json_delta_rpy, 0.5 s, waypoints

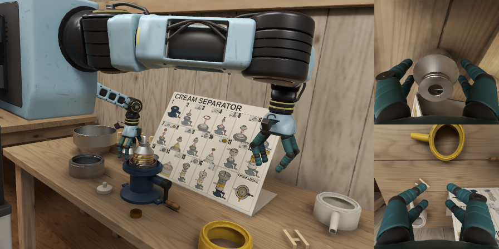R 451 -415 230, 0 1 -100, 0 100 1, 37, tips 19 -26 132, 19 27 131, -19 26 131, -19 -25 131. L 576 280 35, 0 0 -100, 97 26 0, 91, tips 19 53 131, 19 -53 131, -19 -53 131, -19 53 132. Base. Camera -249 -660 473, 77 59 -22, 62 -78 9

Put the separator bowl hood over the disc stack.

{"right": {"position": {"x": 0.0, "y": 0.3, "z": 0.2}, "rotation": {"roll": -0.2, "pitch": -0.2, "yaw": -0.1}, "thumb": {"thumb_x": 0.0, "thumb_y": 0.2, "thumb_z": 0.0}, "index": {"index_x": 0.0, "index_y": -0.4, "index_z": -0.1}, "middle": {"middle_x": 0.0, "middle_y": -1.1, "middle_z": 0.1}, "ring": {"ring_x": 0.0, "ring_y": -0.3, "ring_z": 0.1}}, "left": {"position": {"x": 0.1, "y": 0.2, "z": -0.6}, "rotation": {"roll": -0.3, "pitch": -0.3, "yaw": 0.1}, "grip": 0.63, "thumb": {"thumb_x": 0.0, "thumb_y": -11.0, "thumb_z": 0.0}, "index": {"index_x": 0.0, "index_y": 11.3, "index_z": 0.0}, "middle": {"middle_x": 0.0, "middle_y": 11.3, "middle_z": 0.0}, "ring": {"ring_x": 0.0, "ring_y": -11.0, "ring_z": 0.0}}, "base": {"forward": -0.1, "left": -0.1, "turn_left": 0.0}}
